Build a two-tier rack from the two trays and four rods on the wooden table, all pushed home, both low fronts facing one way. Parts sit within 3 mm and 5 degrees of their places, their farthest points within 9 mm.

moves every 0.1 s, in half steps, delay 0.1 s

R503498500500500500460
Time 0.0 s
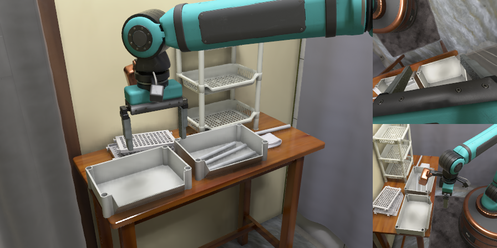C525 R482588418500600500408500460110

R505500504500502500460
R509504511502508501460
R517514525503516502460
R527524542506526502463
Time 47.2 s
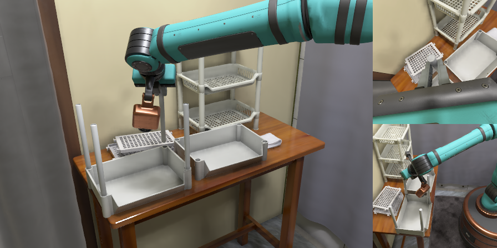C525 R480587494507571570600500491013

hold
R504498501
R507498500
hold
R506496499
hold
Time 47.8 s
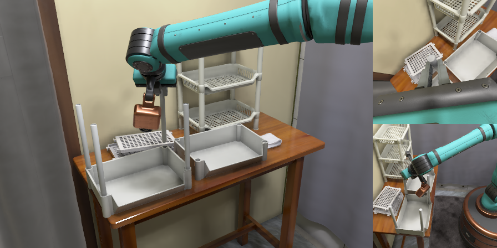C525 R480587494507571570600500490013

hold
R503504500
R501510498
R501520498
R501522498
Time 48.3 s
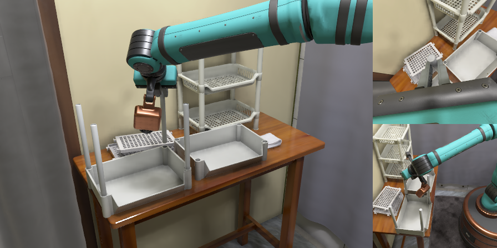C525 R480589494507571570600500490013

R503524500
R502520501
R502518501
R502516501497500500500
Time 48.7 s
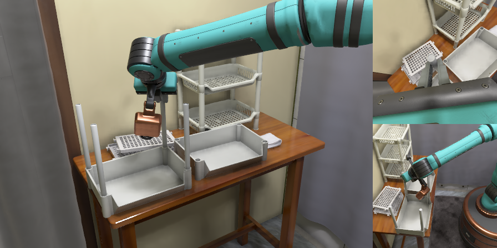C525 R480593494507571570600500490013

R502516501
R502516501
hold
hold
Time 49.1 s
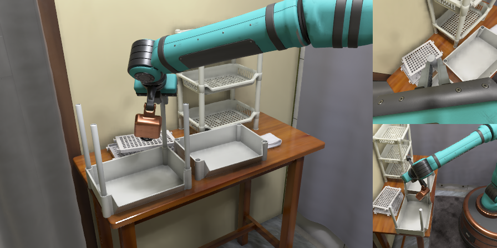C525 R480593494507571570600500490013

R502514501
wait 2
R502506501
R503498500500500500500
hold
R503498500500500500513
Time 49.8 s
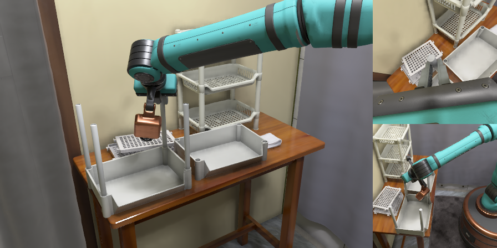C525 R480593494507571570600500490013

hold
hold
hold
R502494497
R503488490
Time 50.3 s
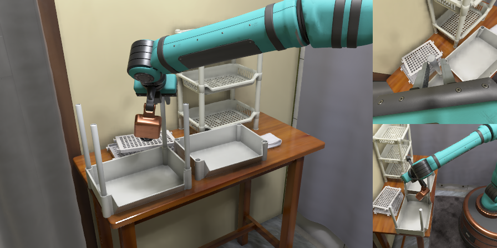C525 R480594494507571570600500490026

R502478480
R509462464500504503500
R515450452498508506500
R535444441496516512500
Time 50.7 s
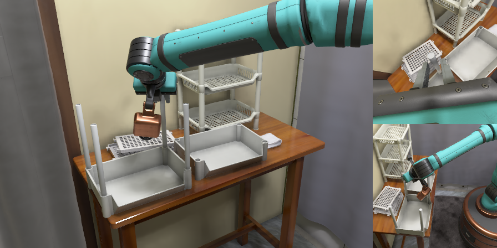C525 R481590490507571570599500489026

R555448438493524517500
R578460440492530521500
R593474444492534524500
R604496449491534526500
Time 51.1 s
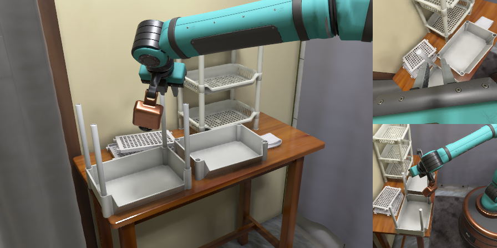C525 R491581480510575566596510474026

R610514454493532527500
R610536461492530529500
R608550467492528529494
R601566477489528529500
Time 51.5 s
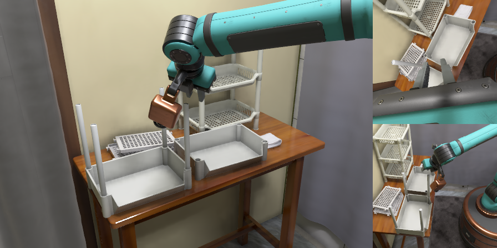C525 R510585472509579560586524455026

R595578485489526529500
R586588493489524532500
R578594497491522533500
R568596502490522535500
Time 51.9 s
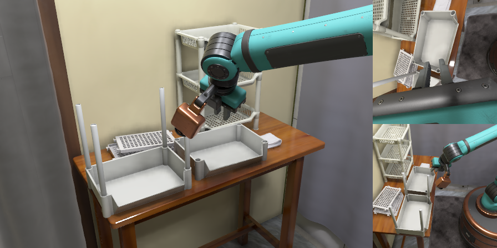C525 R526600470502584554572536441020

R557596507489520536500
R545594513489520536500
R535588516489518536500
R524580518491516533500
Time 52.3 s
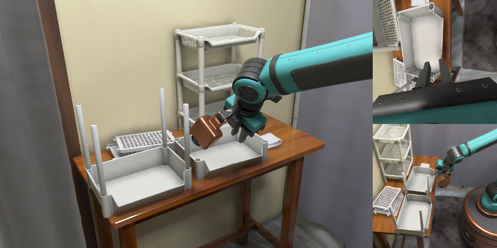C525 R536617472490587548554545429020

R514568518493514530500
R507550515496512522500
R502532511497508515500
R501514506
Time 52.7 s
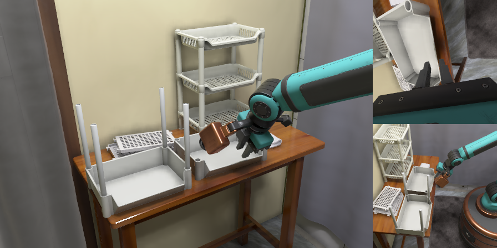C525 R538629475479587546540550423020

hold
hold
hold
hold
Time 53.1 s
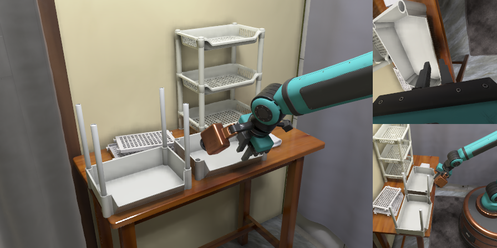C525 R538631476478586545538550422020

hold
R500498497
R497500498
hold
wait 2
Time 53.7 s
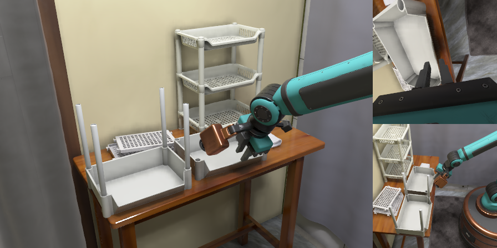C525 R538631476478586545538550422020

R500506503
R497516508
R493534517
R488546523502500501500
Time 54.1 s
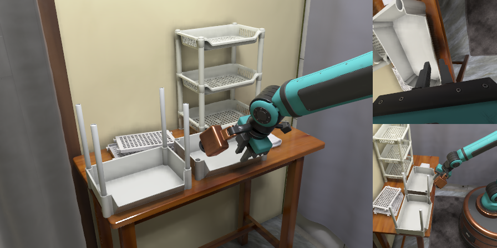C525 R537635478478586545538550422020

R487552525
R488546523
R492536519
R495524514
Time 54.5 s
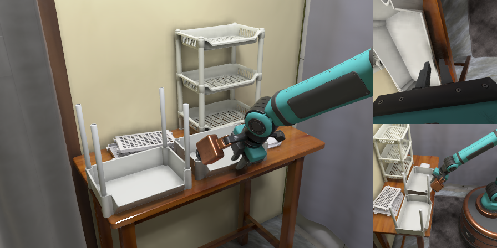C525 R535643482478586546538551423020

R497514508
R498508503
hold
hold
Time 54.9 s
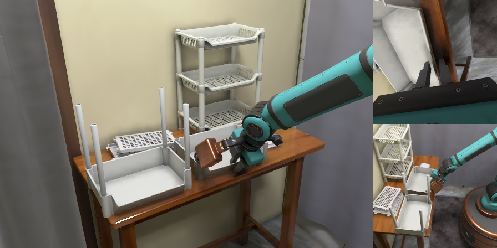C525 R534645483477586546538551423020

hold
R501498498500500500480
hold
hold
hold
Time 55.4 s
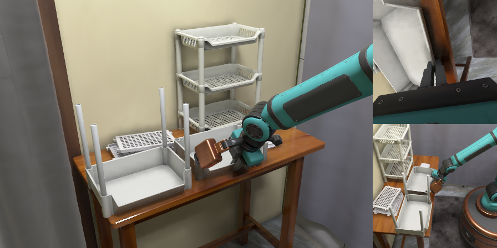C525 R534645483478586546538551423002

hold
hold
R503484500
R506466499
R510434497
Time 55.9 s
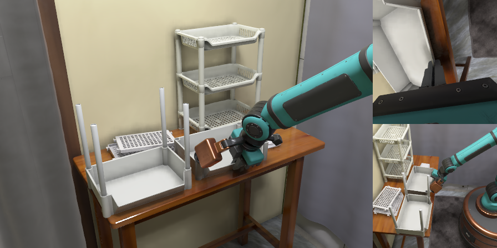C525 R534643483478586545538550422002

R516406495502498501500
R520382492
R525370489
R522364486
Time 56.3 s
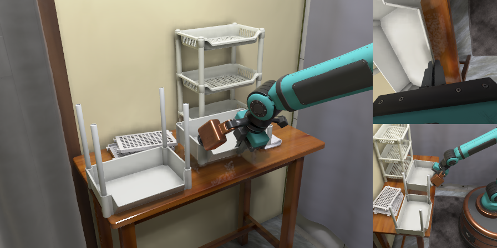C525 R538625482477586545539551423002

R519362484
R511362481500498500500
R505362479
R496362475
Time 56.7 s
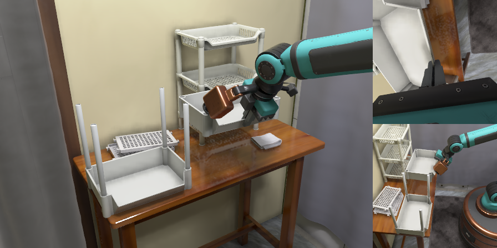C525 R540600479477587544539550423002

R487366471
R474370464
R461378459502498501500
R442388453
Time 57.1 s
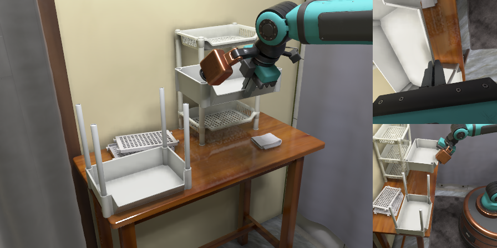C525 R536577473477587544540550423002

R428402450
R408424446
R395444444500498500500
R383468443
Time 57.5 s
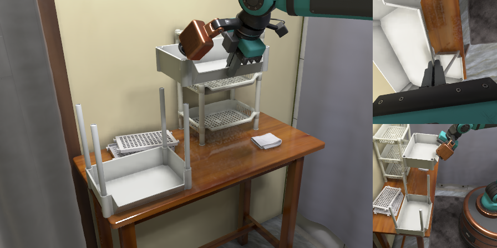C525 R521562463477587545540550423002

R379486445
R376506447500498503500
R376520450500496503500
R378534451
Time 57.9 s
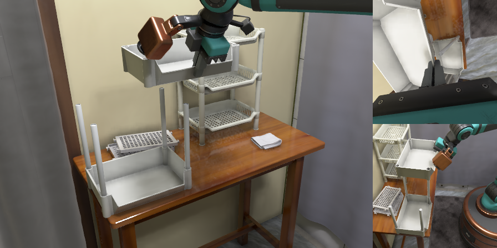C525 R499562454476587544541550424002

R381542453
R389548459500498500500
R404550465
R432542475
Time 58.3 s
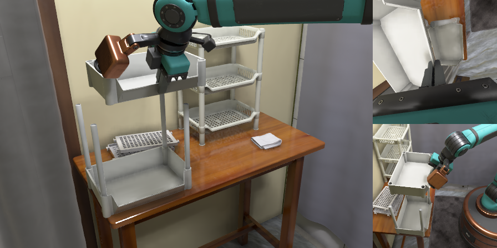C525 R479570446476587544542550424002

R457528484
R481512492500498503500
hold
hold
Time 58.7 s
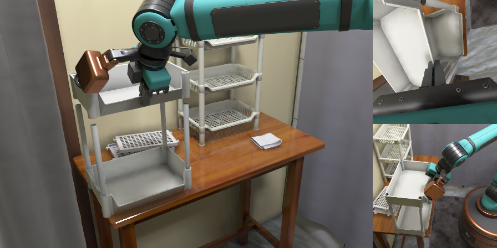C525 R473575444476587543542550424002

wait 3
R503496500
R504496501
hold
hold
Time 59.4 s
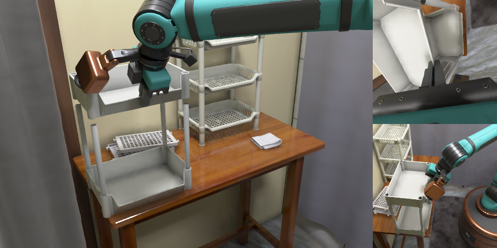C525 R473575444476587543542550424002

hold
R501500498
R501506498
R500512500
R500518500503502500500
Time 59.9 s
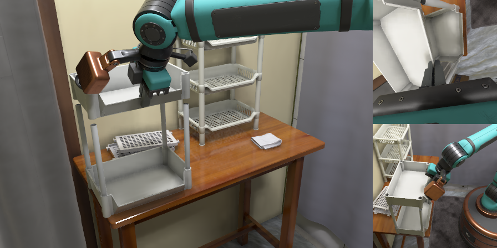C525 R473576444476587543542550424002

R500518500
R501514498
R501510498
R504508498
